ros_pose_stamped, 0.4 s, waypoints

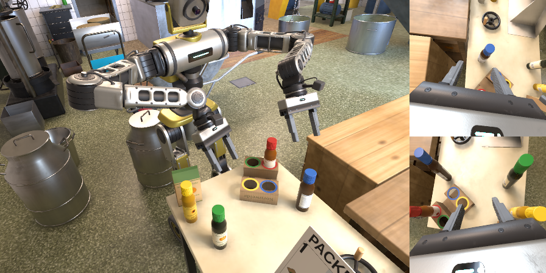R 470 -196 184, 57 7 -82, 11 -99 0, 64. L 579 33 226, 56 -19 -81, -33 -94 0, 64. Base. Camera 898 -568 696, -66 47 -59, 61 79 -7
right_pose: {position: {x: 0.4697, y: -0.1956, z: 0.1837}, orientation: {x: -0.952, y: -0.053, z: -0.299, w: 0.018}}
right_gripper: {position: 0.0637}
left_pose: {position: {x: 0.5791, y: 0.0335, z: 0.2260}, orientation: {x: 0.937, y: -0.159, z: 0.305, w: 0.052}}
left_gripper: {position: 0.0644}
base: {forward: 0.0000, left: 0.0000, turn_left: 0.000}

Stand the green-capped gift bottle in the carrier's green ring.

right_pose: {position: {x: 0.5477, y: -0.3124, z: 0.1827}, orientation: {x: -0.951, y: 0.082, z: -0.299, w: -0.025}}
right_gripper: {position: 0.0667}
left_pose: {position: {x: 0.6288, y: -0.0182, z: 0.1824}, orientation: {x: 0.936, y: -0.183, z: 0.295, w: 0.057}}
base: {forward: 0.0002, left: 0.0000, turn_left: 0.000}
